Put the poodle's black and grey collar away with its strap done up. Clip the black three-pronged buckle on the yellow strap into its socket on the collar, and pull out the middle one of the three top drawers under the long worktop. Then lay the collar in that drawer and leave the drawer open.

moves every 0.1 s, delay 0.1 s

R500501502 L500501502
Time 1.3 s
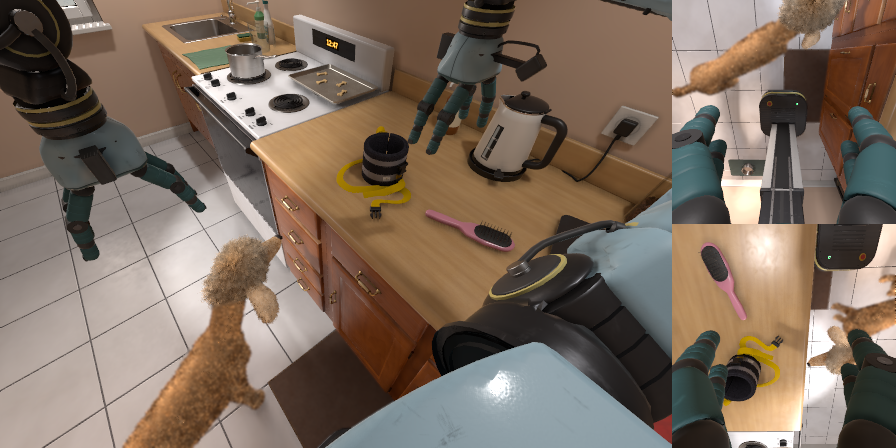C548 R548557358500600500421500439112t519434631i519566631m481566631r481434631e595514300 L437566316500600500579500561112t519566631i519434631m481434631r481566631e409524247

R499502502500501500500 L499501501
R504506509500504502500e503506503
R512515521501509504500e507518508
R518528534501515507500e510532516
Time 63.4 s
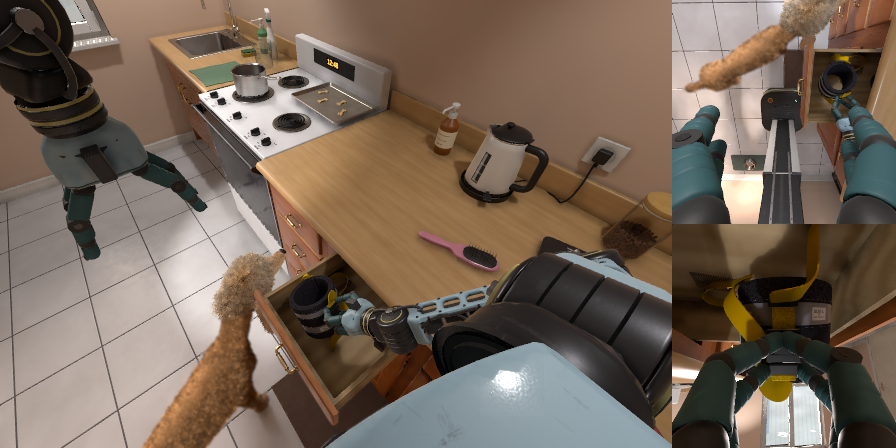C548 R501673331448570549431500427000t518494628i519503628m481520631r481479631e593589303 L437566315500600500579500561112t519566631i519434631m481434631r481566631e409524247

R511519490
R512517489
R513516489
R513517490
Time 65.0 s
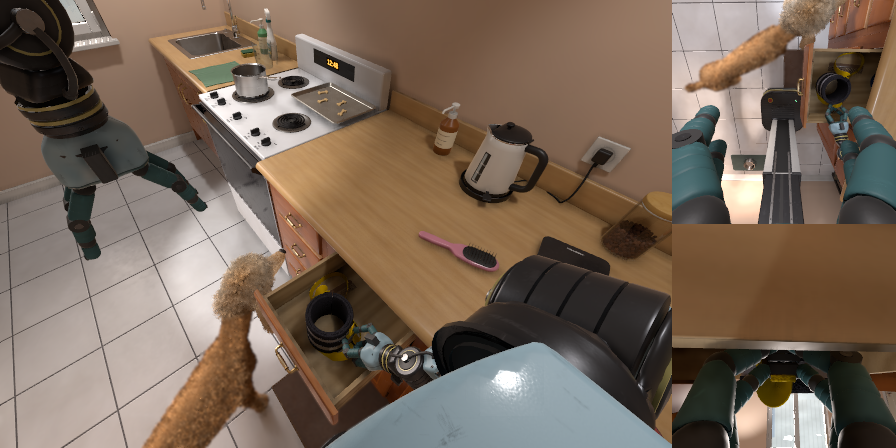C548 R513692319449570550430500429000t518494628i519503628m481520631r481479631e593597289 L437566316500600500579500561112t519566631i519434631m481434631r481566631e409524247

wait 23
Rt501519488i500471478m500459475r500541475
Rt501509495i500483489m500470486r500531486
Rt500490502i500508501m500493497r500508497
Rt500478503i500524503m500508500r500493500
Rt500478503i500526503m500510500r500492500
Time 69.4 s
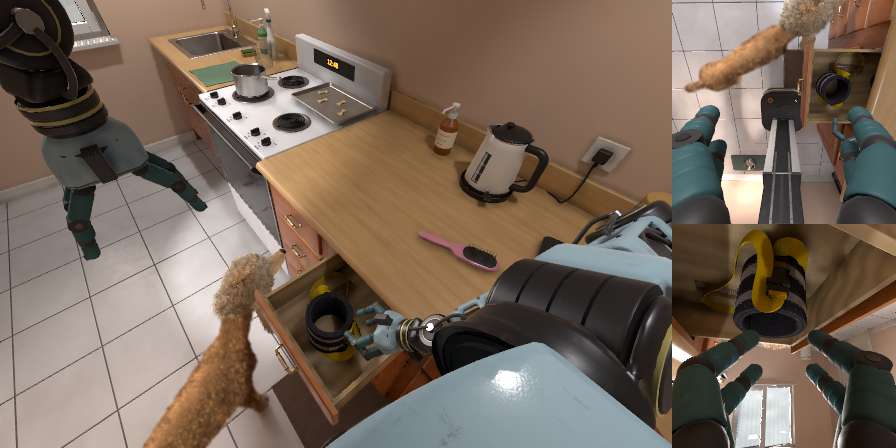C548 R515664317440571537448500415042t519470631i519529631m481530631r481470631e601570307 L437566315500600500579500561112t519566631i519434631m481434631r481566631e409524247

hold
hold
hold
R501501502
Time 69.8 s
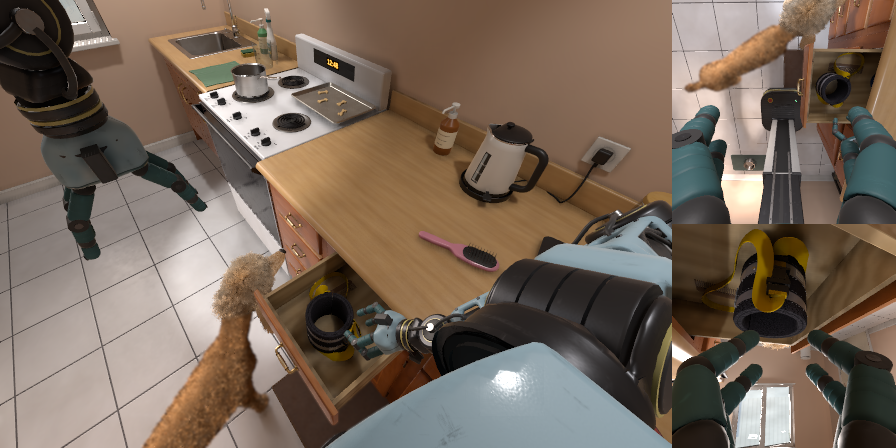C548 R515664317439570537448500415042t519470631i519529631m481530631r481470631e601570307 L437566315500600500579500561112t519566631i519434631m481434631r481566631e409524247

hold
hold
hold
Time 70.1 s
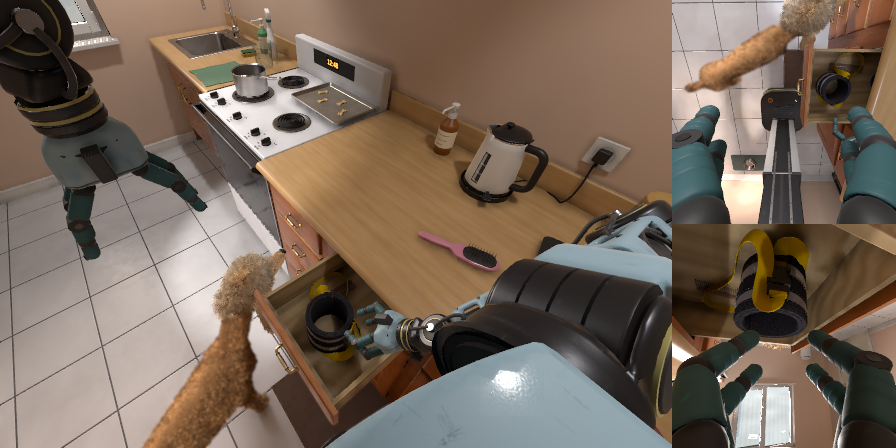C548 R515664317439570537448500415042t519470631i519529631m481530631r481470631e601570307 L437566315500600500579500561112t519566631i519434631m481434631r481566631e409524247

R501501501
done
